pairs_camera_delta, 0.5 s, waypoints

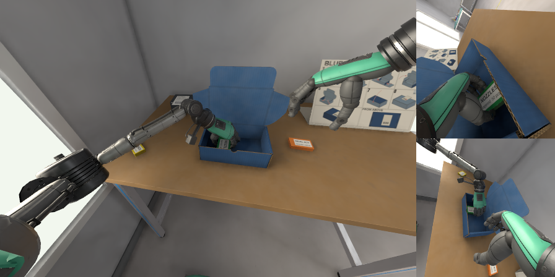R 244 -49 323, 3 76 65, -71 -44 55, 70, tips 15 4 124, 21 89 125, 4 90 126, -12 90 122, -27 91 108. L 66 23 579, 10 50 86, -98 -11 17, 49, tips 15 -15 124, 21 -79 126, 4 -80 125, -12 -75 122, -27 -76 109. Base. Camera 419, -3 -76 -65

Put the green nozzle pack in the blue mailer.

R: position x=+0 y=+0 z=+0 grip=+1 index index_x=+0 index_y=+0 index_z=+0 middle middle_x=+0 middle_y=+0 middle_z=+0 ring ring_x=+0 ring_y=+0 ring_z=+0 little little_x=+0 little_y=+0 little_z=+0 | L: position x=+0 y=+0 z=+0 grip=+6 thumb thumb_x=+0 thumb_y=+3 thumb_z=+0 index index_x=+0 index_y=-3 index_z=+0 middle middle_x=+0 middle_y=-4 middle_z=+0 ring ring_x=+0 ring_y=-4 ring_z=+0 little little_x=+0 little_y=-3 little_z=+0 | base forward=+0 left=+0 turn_left=+0.0
